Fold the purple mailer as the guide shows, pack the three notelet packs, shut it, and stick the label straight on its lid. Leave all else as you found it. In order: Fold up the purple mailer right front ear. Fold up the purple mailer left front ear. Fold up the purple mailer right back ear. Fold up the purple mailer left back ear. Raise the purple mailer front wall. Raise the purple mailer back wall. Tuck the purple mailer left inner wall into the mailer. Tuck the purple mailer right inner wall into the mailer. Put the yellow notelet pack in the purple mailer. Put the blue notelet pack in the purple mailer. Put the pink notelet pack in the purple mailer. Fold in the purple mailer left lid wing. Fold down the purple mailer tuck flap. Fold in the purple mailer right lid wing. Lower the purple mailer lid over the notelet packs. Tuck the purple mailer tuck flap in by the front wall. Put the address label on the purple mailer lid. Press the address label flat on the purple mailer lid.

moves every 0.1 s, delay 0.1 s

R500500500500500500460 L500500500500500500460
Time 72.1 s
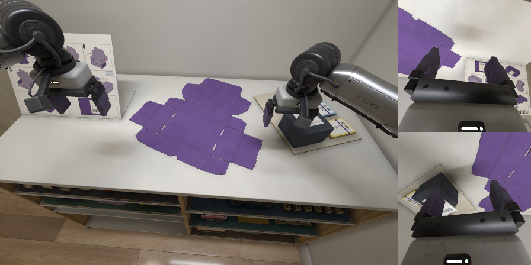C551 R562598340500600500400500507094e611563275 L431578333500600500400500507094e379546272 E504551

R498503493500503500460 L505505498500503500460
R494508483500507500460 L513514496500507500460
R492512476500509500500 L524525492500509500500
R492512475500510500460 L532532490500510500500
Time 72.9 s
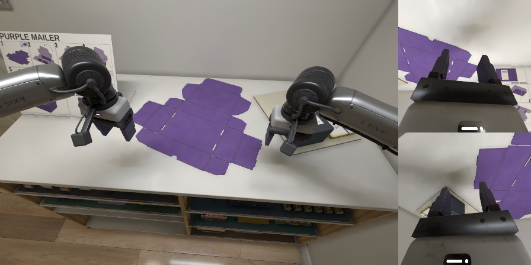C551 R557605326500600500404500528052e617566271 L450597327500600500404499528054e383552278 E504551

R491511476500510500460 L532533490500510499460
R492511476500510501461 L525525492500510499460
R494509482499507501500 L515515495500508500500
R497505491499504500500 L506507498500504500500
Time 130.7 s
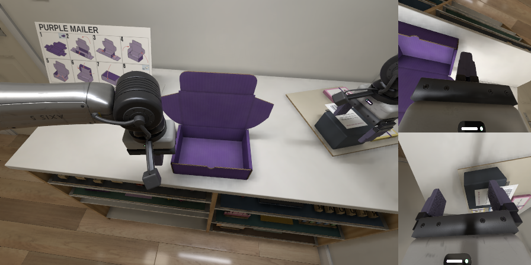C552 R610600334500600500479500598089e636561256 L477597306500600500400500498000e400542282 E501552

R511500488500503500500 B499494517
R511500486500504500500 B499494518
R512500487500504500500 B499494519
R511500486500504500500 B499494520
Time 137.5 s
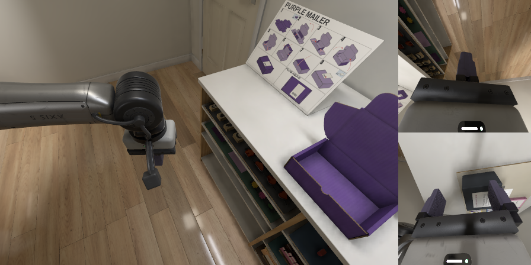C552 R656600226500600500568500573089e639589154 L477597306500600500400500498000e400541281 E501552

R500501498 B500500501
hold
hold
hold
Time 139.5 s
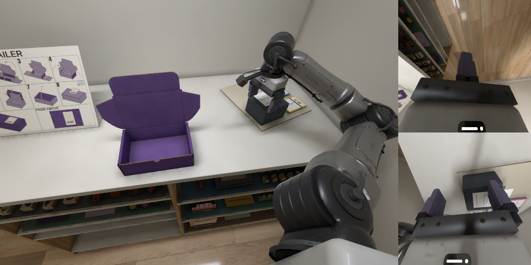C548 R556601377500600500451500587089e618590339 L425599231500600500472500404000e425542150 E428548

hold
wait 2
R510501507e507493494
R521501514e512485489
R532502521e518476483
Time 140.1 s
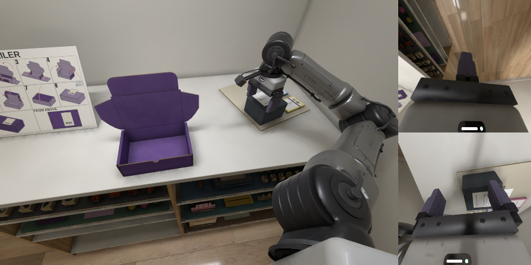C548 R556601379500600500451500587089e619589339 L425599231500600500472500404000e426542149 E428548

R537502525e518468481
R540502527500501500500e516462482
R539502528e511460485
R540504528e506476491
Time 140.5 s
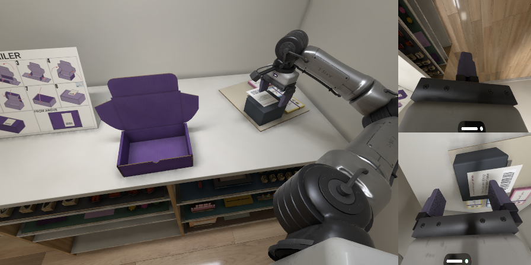C548 R571603389500600500451500587089e626578332 L425599231500600500472500404000e425543149 E428548

R540502528
R539504527
R538504526
R533504522
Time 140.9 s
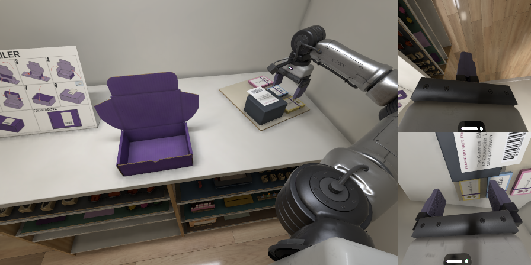C548 R587603400500600499452500588089e627570330 L425599231500600500472500404000e425542149 E428548

R526504518e497502504
R516503512e497505505
R509502507500501500500e498502503
R504500503e499499502
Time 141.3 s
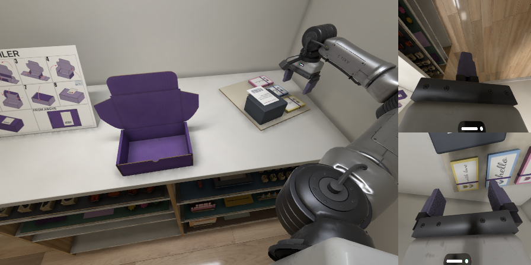C548 R599604408500600500452500588089e626570332 L425598231500600500472500404000e425542149 E428548

R502501501
hold
hold
hold
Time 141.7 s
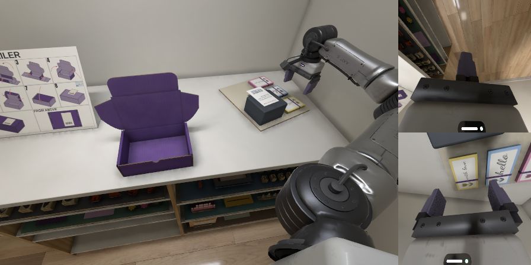C548 R600605409500600499452500588089e625570332 L425599231500600500472500404000e425543149 E428548

R501513501
R502526501
R503533500500501500500
R503533500e501514498 Le500501500
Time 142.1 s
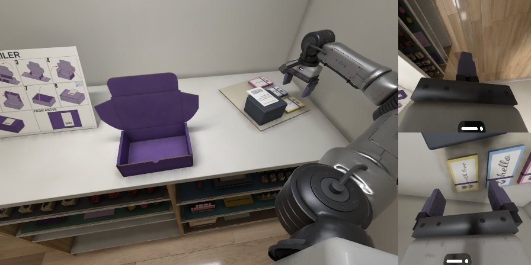C548 R600610409500600500452500588089e626572332 L425599231500600500472500404000e425542149 E428548

R502532500e501515498
R501531500e500512500
R501526500e500510499
R501521501
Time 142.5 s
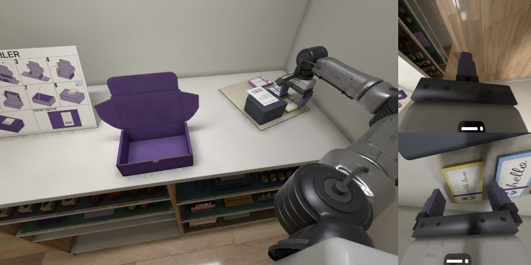C548 R601624409500600499453500588089e626577331 L425598231500600500472500404000e425542149 E428548

R500515501
R500510500
hold
R500501500
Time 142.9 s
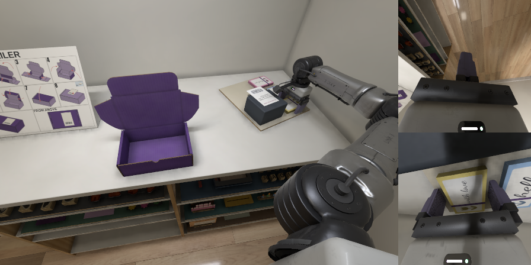C548 R601631409500600500453500588089e626580331 L425599231500600500472500404000e425543149 E428548

hold
R500500500500501500496
hold
hold
hold
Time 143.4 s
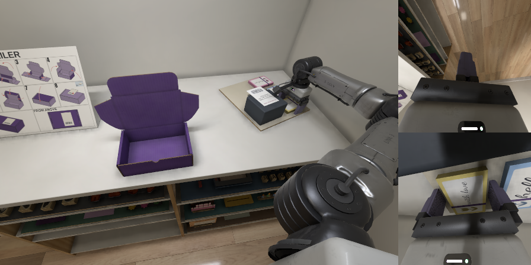C548 R601631409500600500454500589089e626580331 L425599231500600500472500404000e425543149 E428548

hold
R500500500500500500496
hold
R500500500500500500496
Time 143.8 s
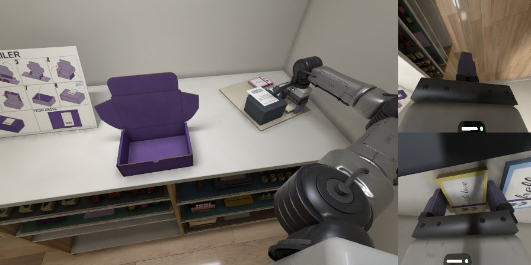C548 R601631409500600500454500589081e626580331 L425599231500600500472500404000e425543149 E428548

hold
R500500500500500500496
hold
R500500500500500500496
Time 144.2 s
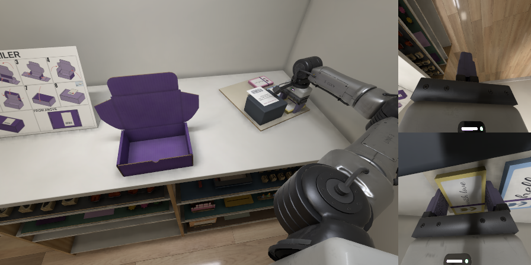C548 R601631409500600500454500589074e626580331 L425599231500600500472500404000e425543149 E428548

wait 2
R500496500
R500489500
R500478500
R500466500500500500505e501490499
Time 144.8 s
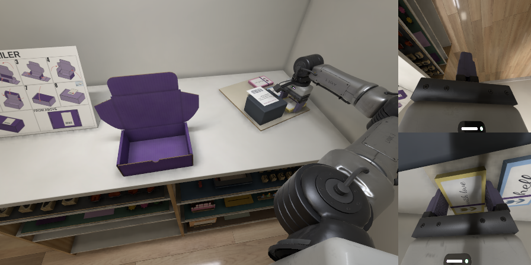C548 R601628409500600500454500589074e626579331 L425599231500600500472500404000e425543149 E428548

R500457500e500487501
R500455500e499484502 Le500500500
R500465501e498486503
R500483501
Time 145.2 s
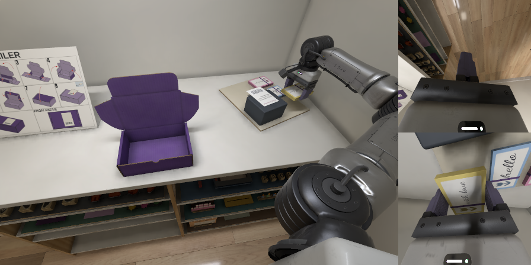C548 R601611409500600500454500589074e626573331 L425599231500600500472500404000e425542149 E428548

hold
R500500499
hold
R500500500
hold
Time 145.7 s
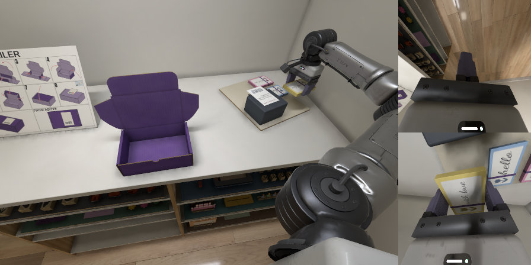C548 R601608409500600500454500589074e626571332 L425598231500600500472500404000e425542149 E428548

hold
R490497493
R479495486500499500500
R468493477500493500500
R460492472500487500500e504500494
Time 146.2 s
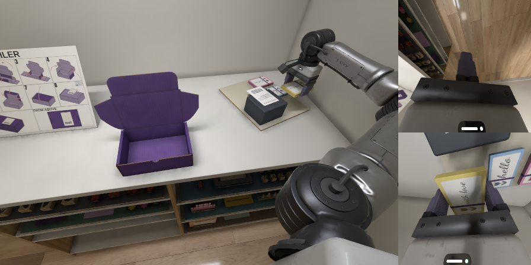C548 R597607406500600500454500589074e627571330 L425598231500600500472500404000e425542149 E428548

R455493469500484500500e502502497
R454496469499484500500e501502499
R454498468499484500500e499502502
R454499468499484500500e496503507
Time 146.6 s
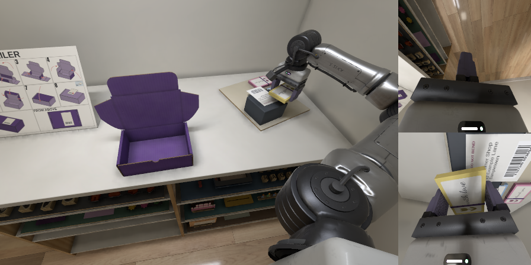C548 R580605394500600500437500577074e628571329 L425599231500600500472500404000e425543149 E428548

R454500468499484501500
R454499469500484501500
R454500469500484500500
R454500469500484500500e485501520
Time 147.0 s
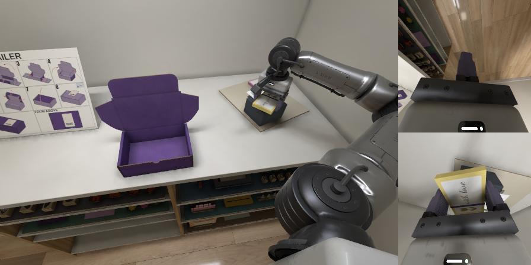C548 R561606381500600500421500561074e625573332 L425600231500600500472500404000e425543149 E428548

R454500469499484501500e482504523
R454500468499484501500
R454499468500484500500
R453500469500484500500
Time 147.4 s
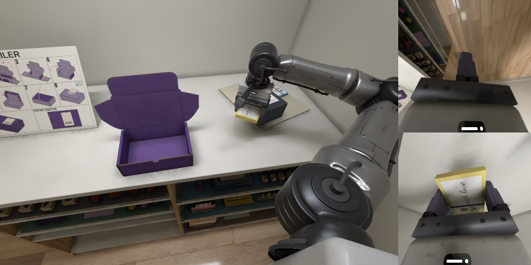C548 R542605367500600500409500541074e618572341 L425599231500600500472500404000e425542149 E428548

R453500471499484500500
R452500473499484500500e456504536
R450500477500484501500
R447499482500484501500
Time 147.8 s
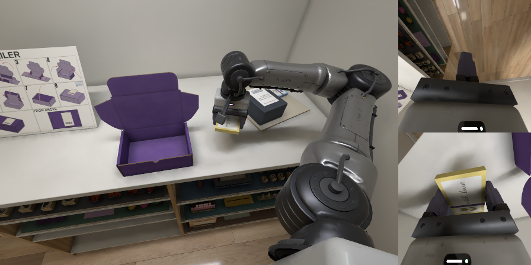C548 R522605355501600500402501519074e603572355 L425599231500600500472500404000e425543149 E428548

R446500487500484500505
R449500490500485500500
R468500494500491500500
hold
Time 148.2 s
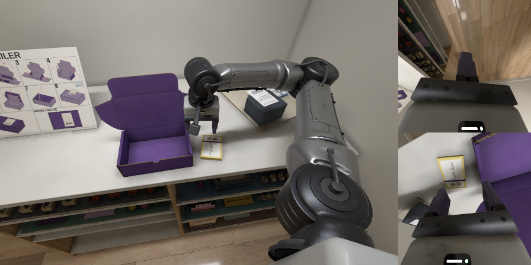C548 R500605348501600500400501496069e579572368 L425599231500600500472500404000e425543149 E428548

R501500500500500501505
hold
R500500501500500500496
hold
